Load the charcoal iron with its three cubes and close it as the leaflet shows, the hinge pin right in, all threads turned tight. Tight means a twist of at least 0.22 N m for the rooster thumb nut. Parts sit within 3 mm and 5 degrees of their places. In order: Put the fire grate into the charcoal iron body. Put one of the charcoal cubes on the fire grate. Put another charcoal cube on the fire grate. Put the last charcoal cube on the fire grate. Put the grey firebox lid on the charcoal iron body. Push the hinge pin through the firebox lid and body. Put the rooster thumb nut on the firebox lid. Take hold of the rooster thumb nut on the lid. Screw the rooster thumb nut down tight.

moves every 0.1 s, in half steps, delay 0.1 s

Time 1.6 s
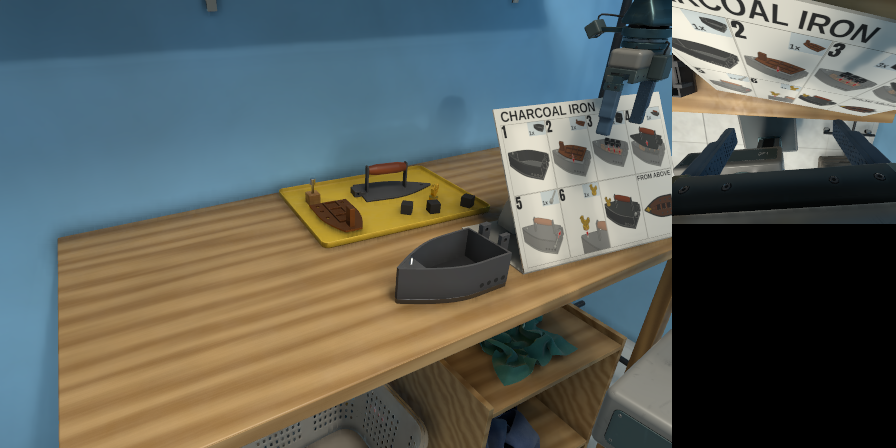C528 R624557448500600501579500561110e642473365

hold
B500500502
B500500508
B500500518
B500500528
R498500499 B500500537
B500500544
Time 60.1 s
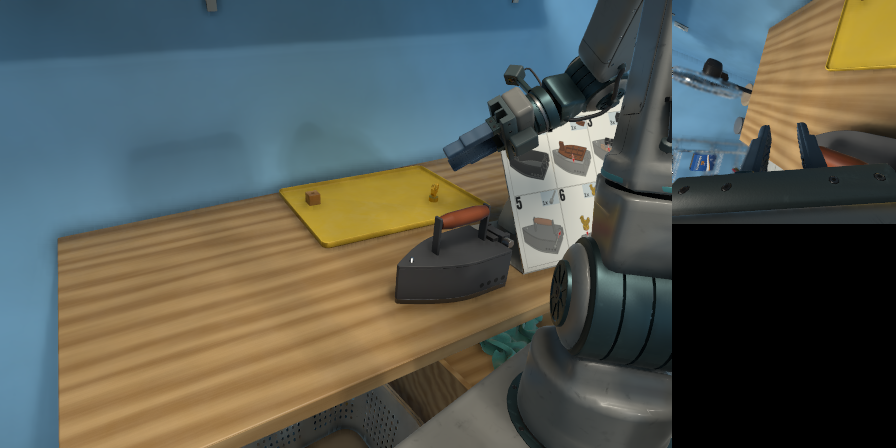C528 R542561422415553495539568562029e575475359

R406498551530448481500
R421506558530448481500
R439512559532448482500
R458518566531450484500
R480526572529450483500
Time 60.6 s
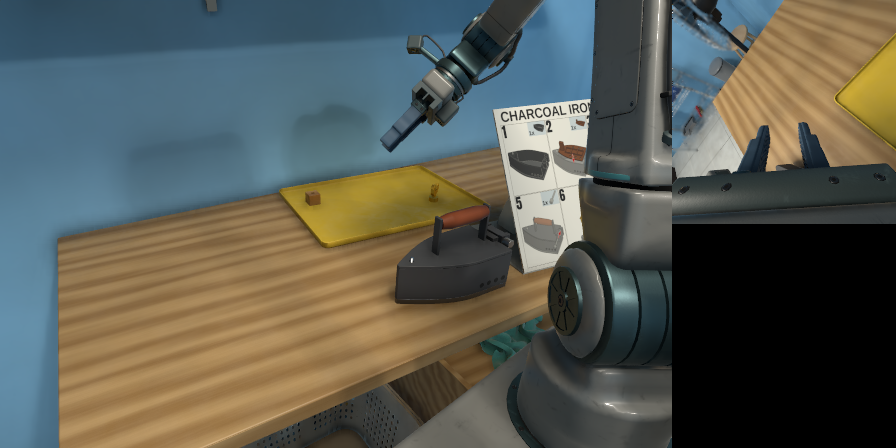C528 R519561435433570476513543589032e570479372

R503534581530450481503
R526540585530448481500
R546544591530448481500
R566550596530450481500
R577554600532452482500
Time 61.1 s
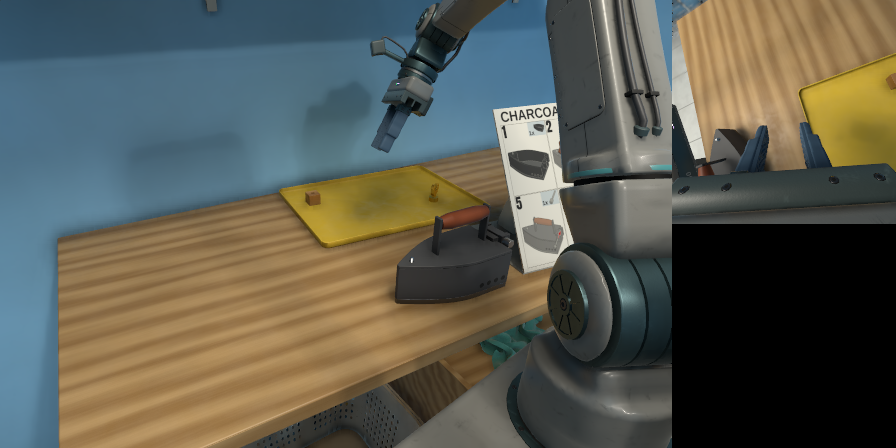C528 R521569456458586471474520595035e565489392

R584556602529452483500
R585556603529450483500
R584556604530450481500
R583554603530450481500
R579552601530452481500
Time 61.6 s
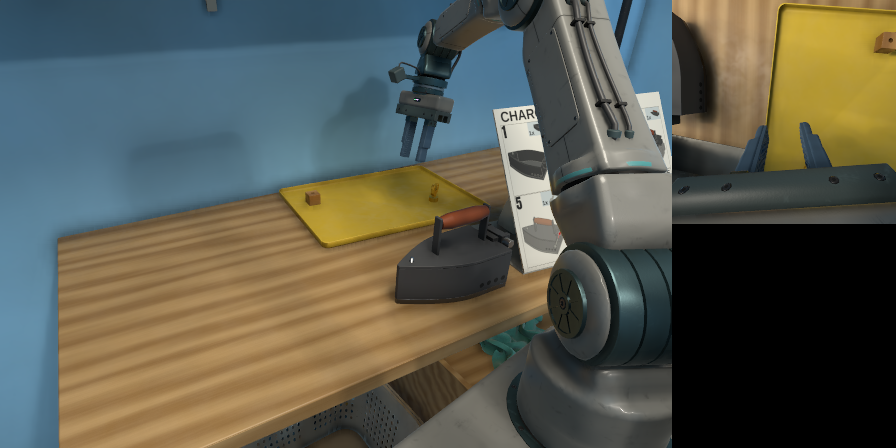C528 R541583482483597482438504578035e566504408

R573554593528456484500
R557558572522466487500
R539558547514478492500
R519550523508490495500
R506534506
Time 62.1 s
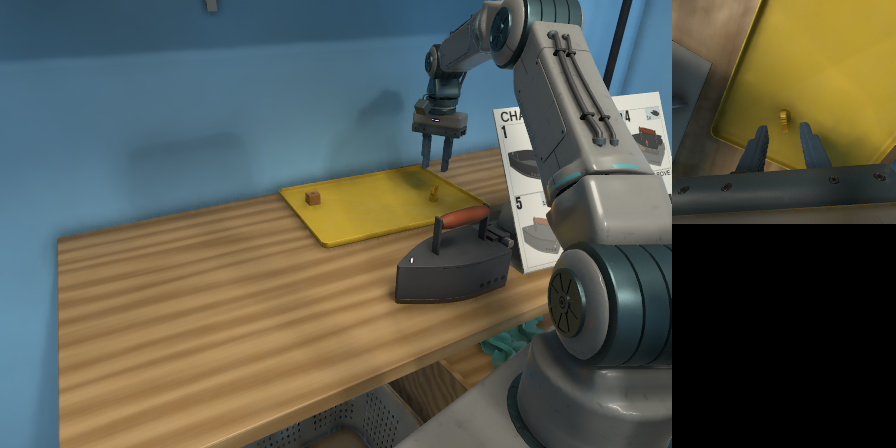C528 R557597502499600498415500553035e568516418

R501516498
hold
hold
hold
R499514502500500500491
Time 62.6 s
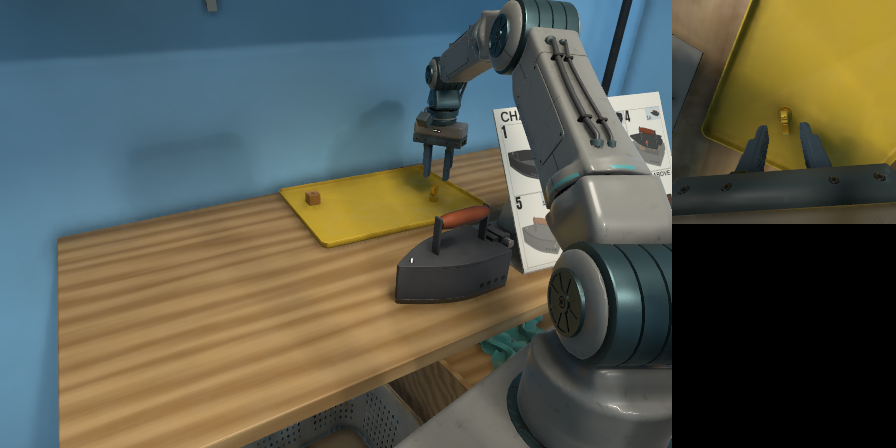C528 R558601503500600500415500552035e568518419

R499530502500502500500
R499542502
R500542500
R500534500
R500526500
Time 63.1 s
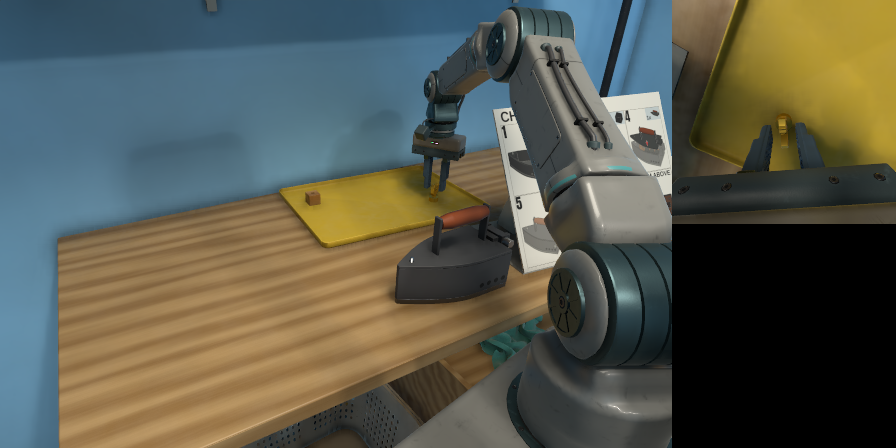C528 R558609503500600500415500553026e568520421

R500514500
R500506500500500500474
hold
hold
hold
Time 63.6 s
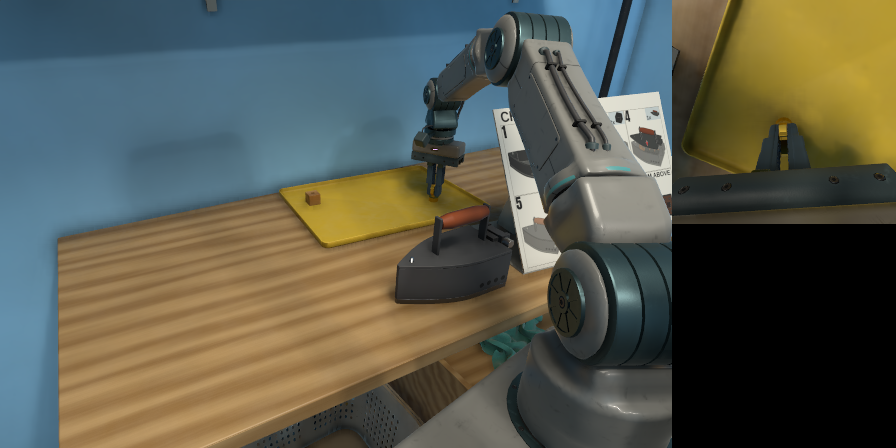C528 R558612503500600500415500553008e568522422

R500494500
R500474500
R497450493
R479448464502502501500
R461460430500504500500
R446470400500506500500
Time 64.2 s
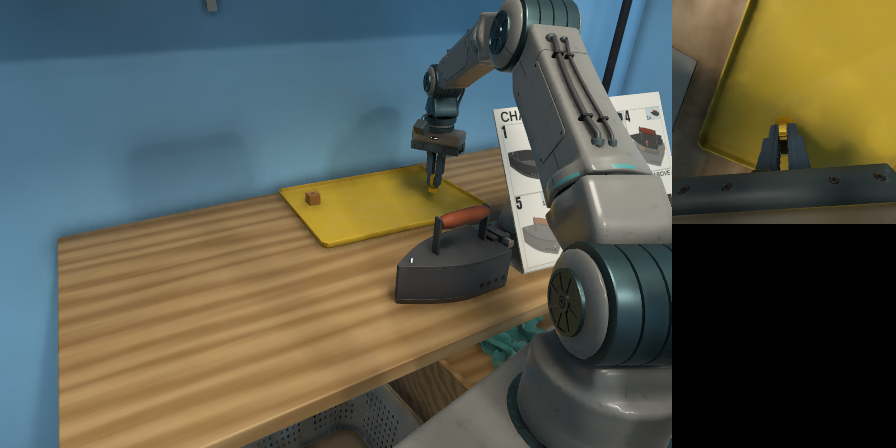C528 R555604499500600500416500554008e568516418

R446474384498506499500
R453476376498508499500
R460476373498508499500
R462474372499508502500
R462472372499506502500
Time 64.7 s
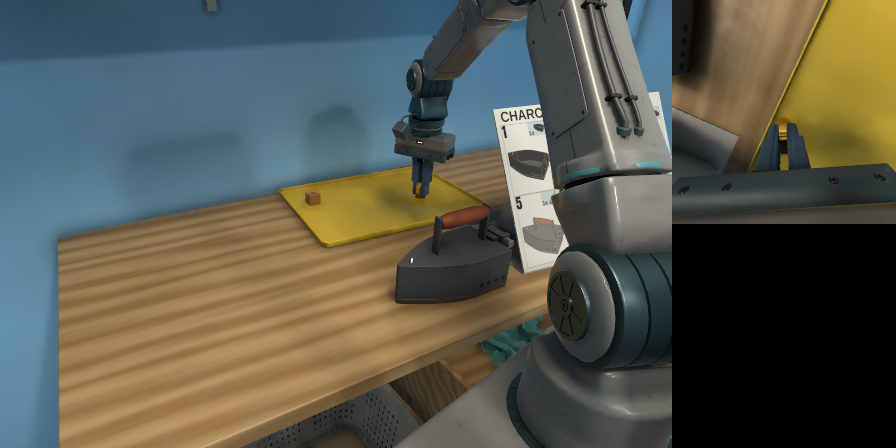C528 R543598469500600501419500559008e563495399

R462472372498506499500
R462472372498508499500
R465474372498508499500
R467474373497508501500
R470478372497508501500
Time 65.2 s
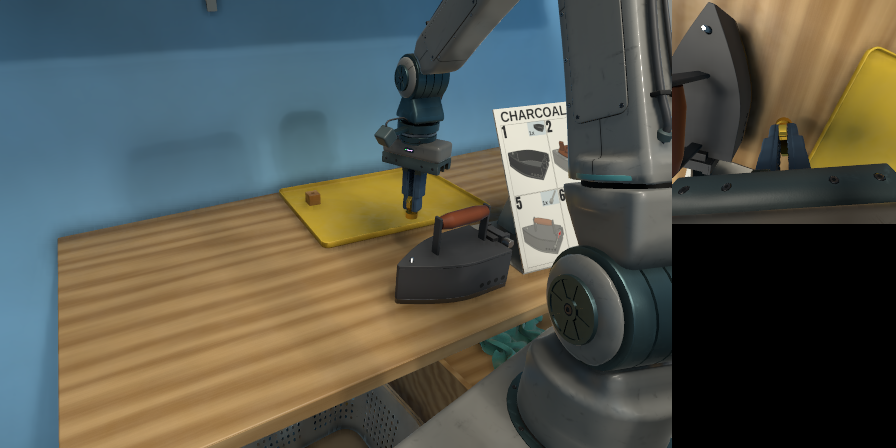C528 R534591437500600501423500564008e562480375

R475484375498508499500
R485490389500506500500
R490494408500504500500
R496498432
R497500454498502499500
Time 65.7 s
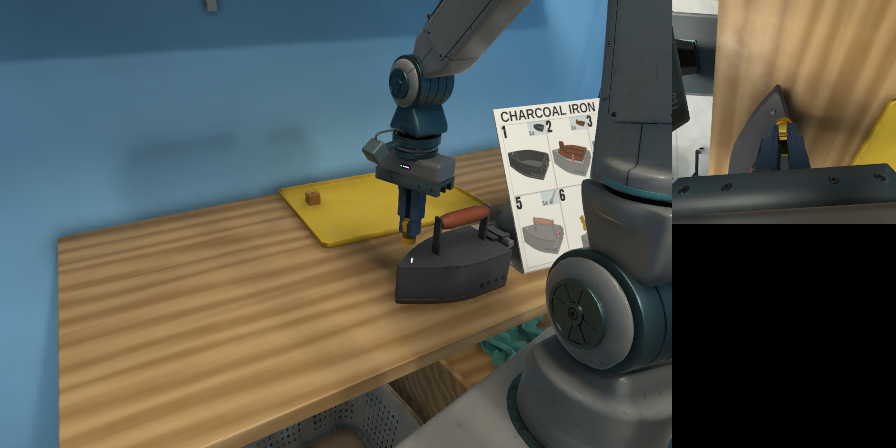C528 R529588409500600501427500568008e564474352

R499500478
hold
hold
hold
R505510508
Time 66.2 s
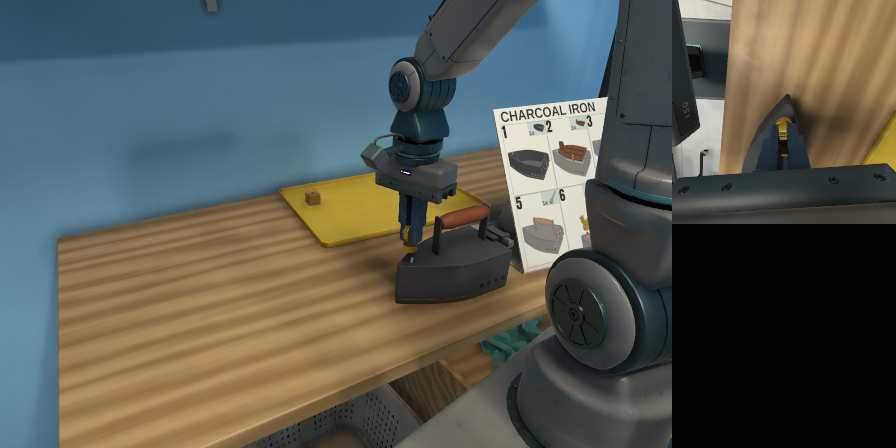C528 R529588405500600500427500568008e565473348

R509518512502502501500
R507520511
R504516505
R502514501
R502514501
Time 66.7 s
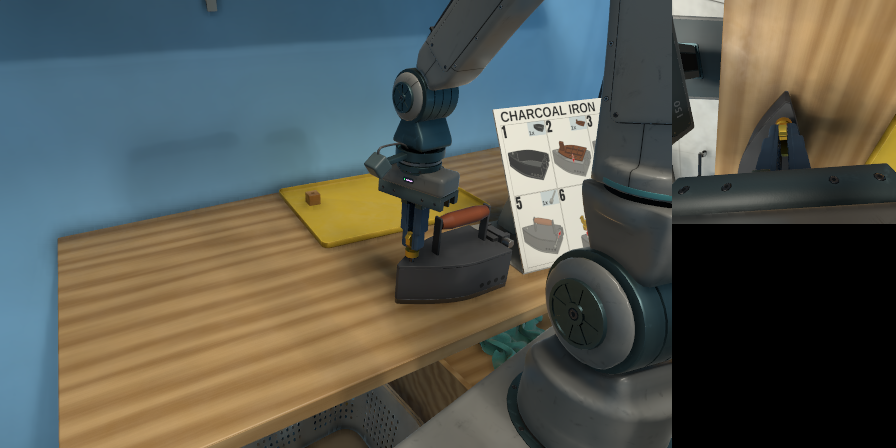C528 R530592407500600501428499569008e564474351

R500510500
R500508500500508500500
R500510500500550500500
R500510500500596500500
R500510500500622500500
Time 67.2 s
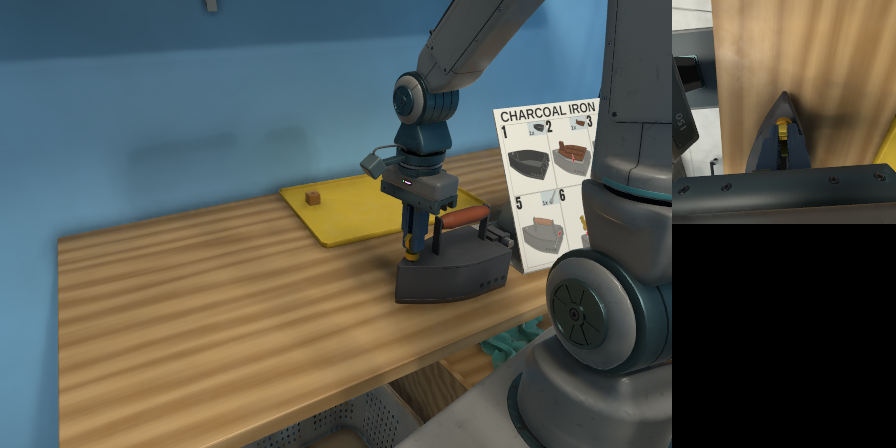C528 R530593407500600501444499583008e564474352

R500510500500628500500
R500510500500630500500
R500504500500630500500
R499502502500630500500
R499502502500630500500
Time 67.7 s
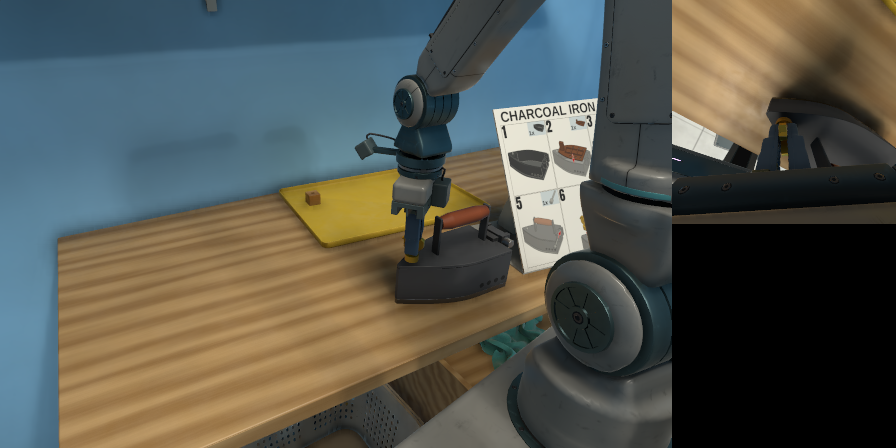C528 R530594406500600501549500587008e563474352

R499502502500630500500
R499502502500630500500
R499502502500630500500
R501502503500630500500
R501502503500630500500
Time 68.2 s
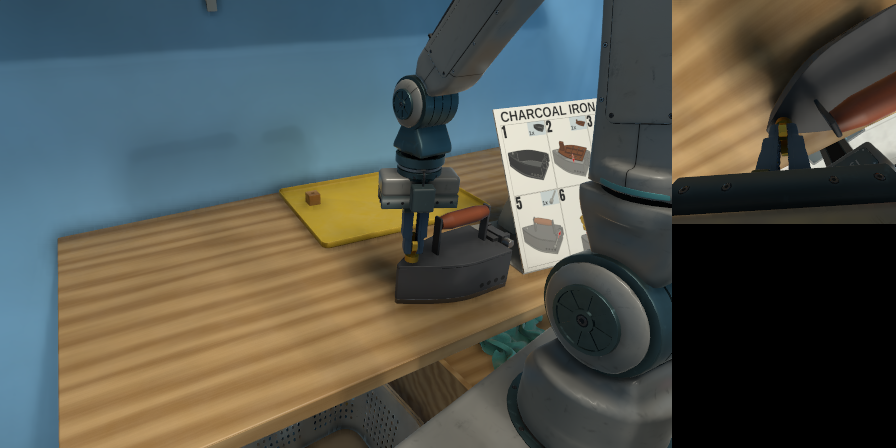C528 R530594406500600501600500493008e563474352

R501502503500622500500
R501502503500580500500
R501502503500534500500
hold
hold
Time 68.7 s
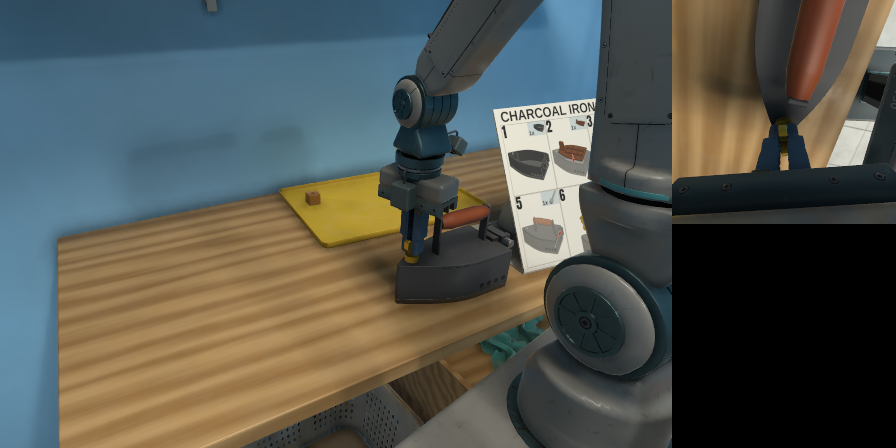C528 R530594406500600501573501431008e562474352

R502502501500450500538
R502502501500400500500
R501500498498374499500
R501498498500372500500
R500500500500372500500
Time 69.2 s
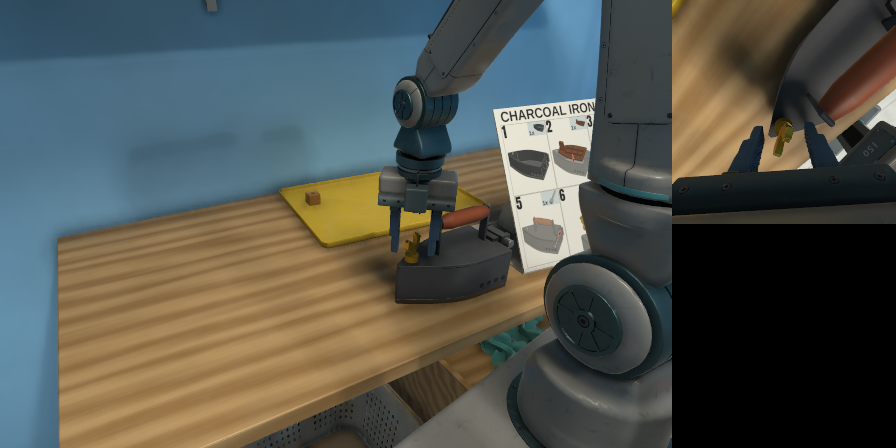C528 R530594406500600500599500490046e562474352

R500500500500372500500
R502500501500372500500
R502498501500372500500
R502500501500372500500
R499500502500372500500
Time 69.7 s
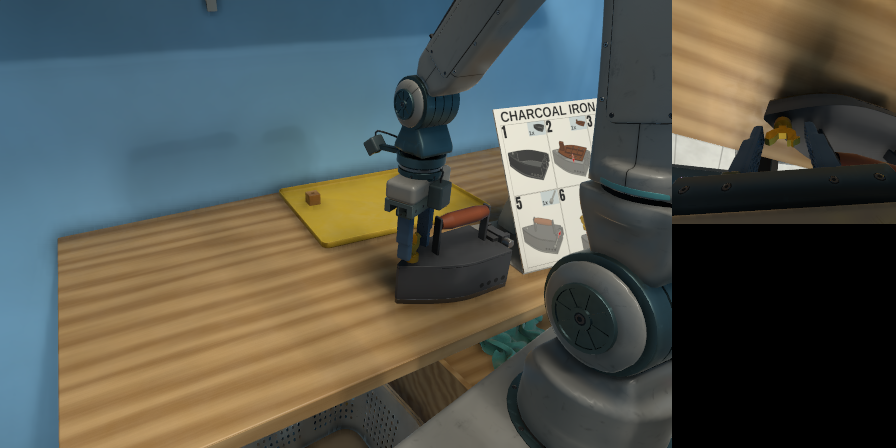C528 R531594406500600501553500585046e563474352

R499500502500370500500
R499498502500370500494
R500500500500372500500
R500500500500388500461
R500500500500472500500
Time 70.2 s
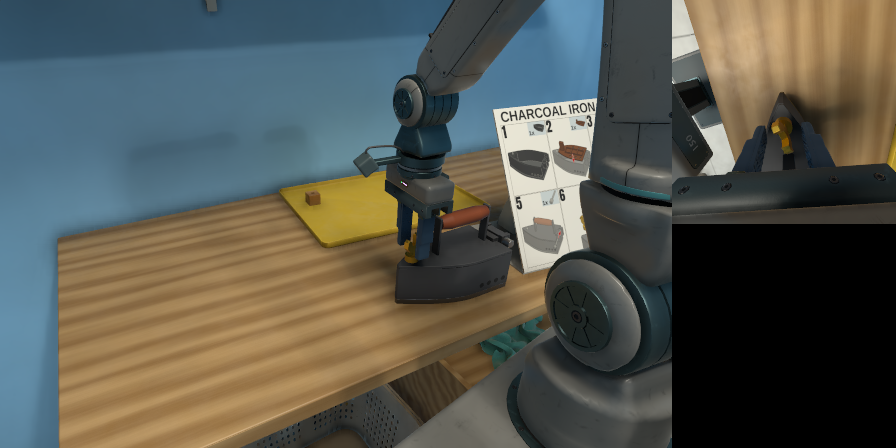C528 R530594407500600501446499584025e563474352

R500500500500564500500
R500500500500616500500
R500500500500628500500
R500500500500630500500
R500500500500630500500
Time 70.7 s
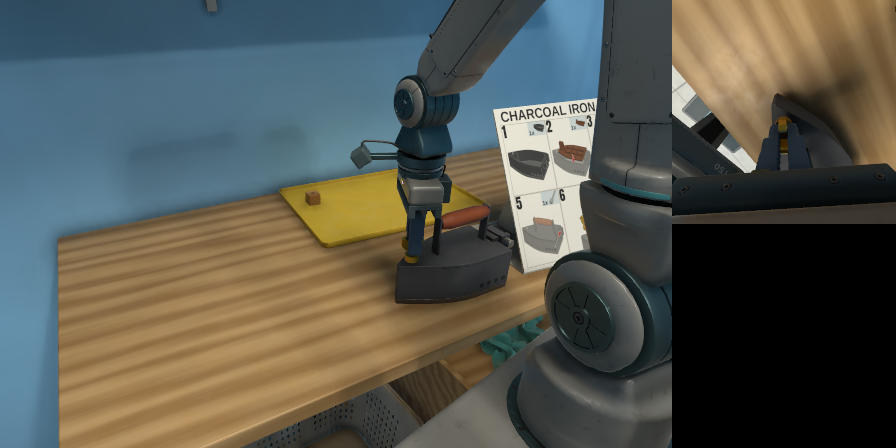C528 R531594406500600501507499600008e563474352

R500500500500628500500
R499500502500628500500
R499500502500628500500
R499500502500630500500
R499500502500630500500
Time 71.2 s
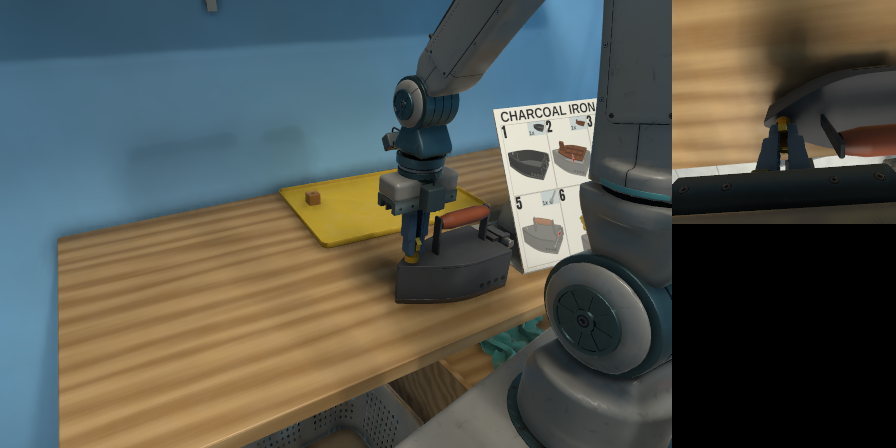C528 R530594406500600501593500537008e563474352

R499500502500628500500
R499500502500628500500
R501500503500612500538
R502500501500530500500
R502500501500438500500
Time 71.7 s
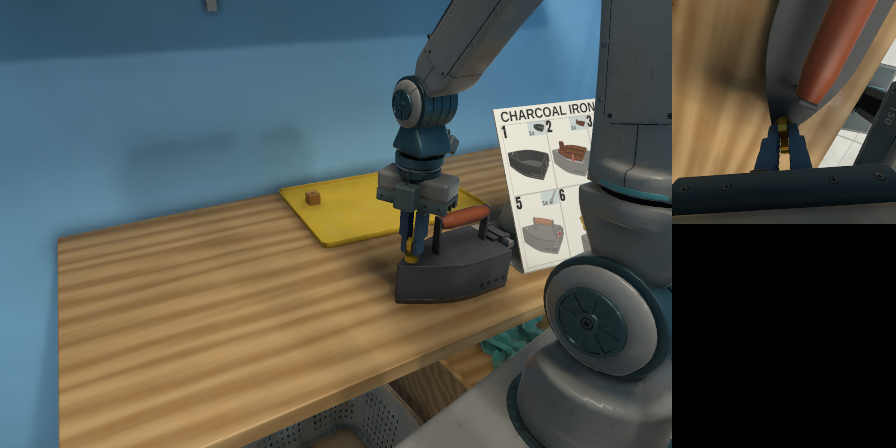C528 R530594406500600501580501440026e562474352

R501500498498384499500
R500500500498372499500
R502500501500372500500
R502500501500370500500
R502500501500370500500
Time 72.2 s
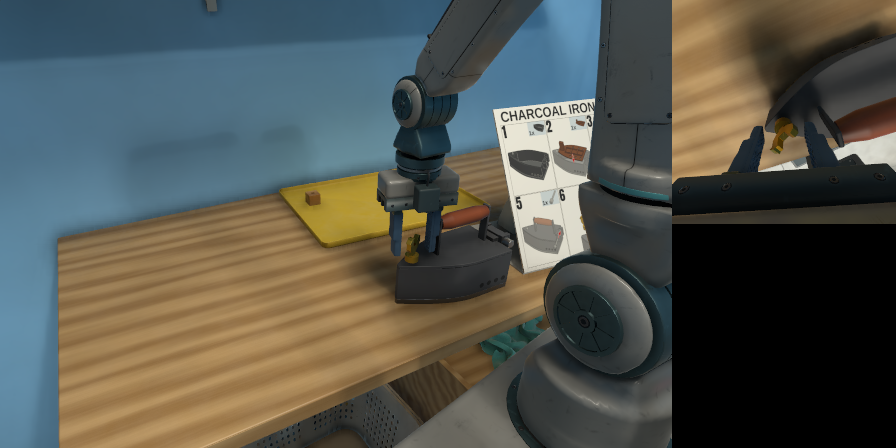C528 R530594406500600501594500534046e562474352

R499500502500372500500
R499500502500372500500
R500500500500372500500
R500500500500372500500
R502500501500372500494
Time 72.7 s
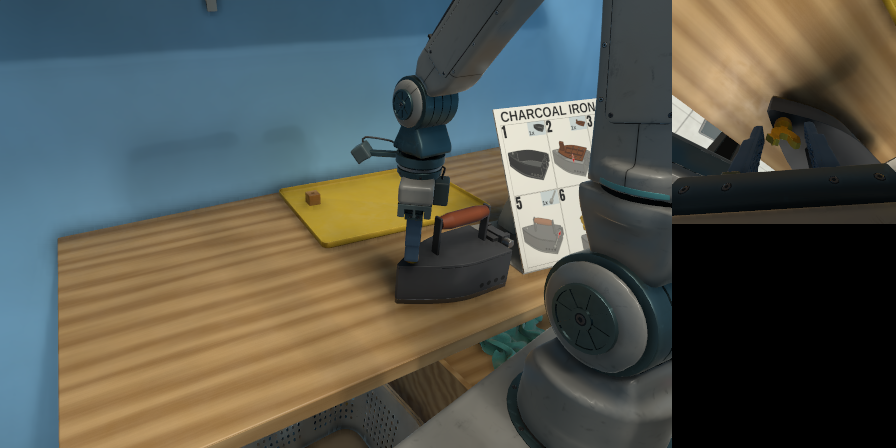C528 R530594407500600501510499599046e563474352

R502500501500372500500
R500500500498380499500
R499500502500420500500
R499500502500466500500
hold
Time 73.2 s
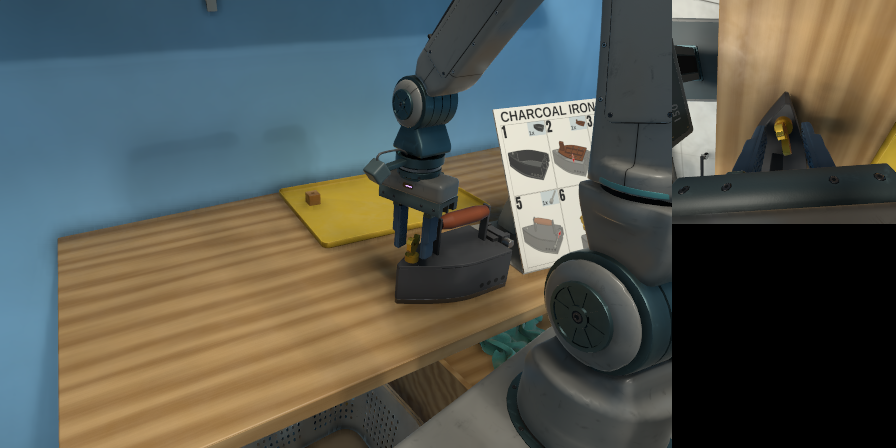C528 R530594407500600501428499569040e563474353

hold
R500500500500550500460
R501500498500600500500
R501500498500628500500
R500498500500630500500
